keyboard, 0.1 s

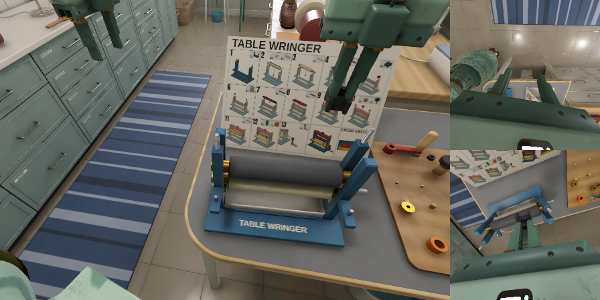R 175 182 283, 1 100 0, 97 -1 -24, 11. L -255 207 476, -1 100 0, 37 0 93, 54. Base. Head 25 49. Camera 494, 0 75 66, 100 0 0

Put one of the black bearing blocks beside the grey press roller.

R> a23 f1 s2 q1 x11
